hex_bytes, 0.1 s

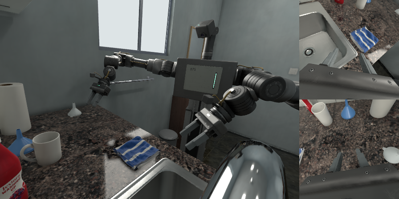R -309 272 747, -36 75 -56, -86 -3 51, 42. L 145 261 419, -71 70 -2, -4 0 100, 66. Camera 396, 2 29 96, 100 -7 0

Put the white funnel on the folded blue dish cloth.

7D58EA7D27758088AE9E7800800800800800800670
